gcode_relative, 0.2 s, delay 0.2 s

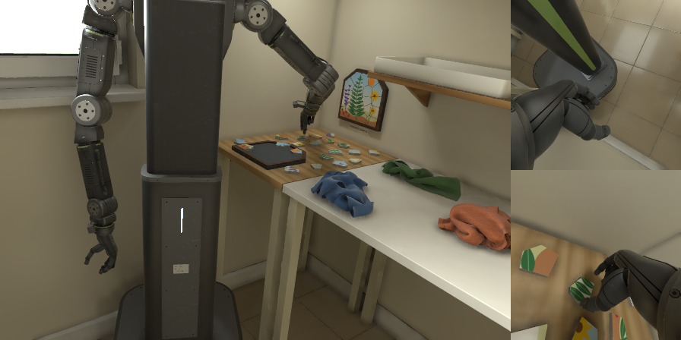R 461 -537 845, 0 0 -100, 99 -12 0, 31, tips 12 9 104, 13 70 105, 5 36 62, -8 34 55, -18 33 50. L -64 265 530, -8 60 -80, 6 80 60, 40, tips 13 -13 104, 18 -66 105, 3 -66 106, -10 -66 102, -23 -68 92. Base. Camera -1234 24 1335, 91 -19 -37, -18 -98 8

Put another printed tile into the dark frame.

T1 G91 G1 X-0.4 Y0.8 Z-13.5
T2 G91 G1 X0.0 Y0.0 Z0.0 A0.0 B0.0 C0.0 S40.2
